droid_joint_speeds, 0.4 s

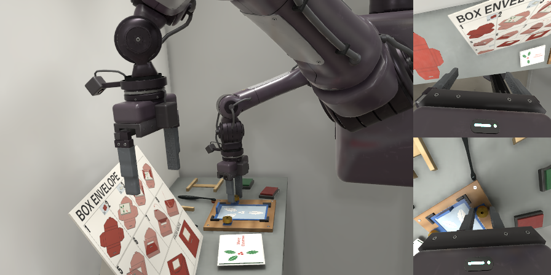R joints 80 54 -99 86 -72 -5 132, 500 -320 33, 0 0 -100, -18 -98 0, 34. L joints 154 55 -134 124 -84 34 147, 384 268 311, -1 0 -100, 0 -100 0, 110. Torso joints 790. Base. Camera 24 788 511, 44 -87 -23, -90 -43 -8

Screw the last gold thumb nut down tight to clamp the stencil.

[0.19, -0.03, -0.28, 0.02, 0.11, 0.11, -2.00, 0.69, 0.00, 0.00, 0.00, 0.00, 0.00, 0.00, 0.00, 0.00, 0.001, 0.000, 0.000, 0.000]
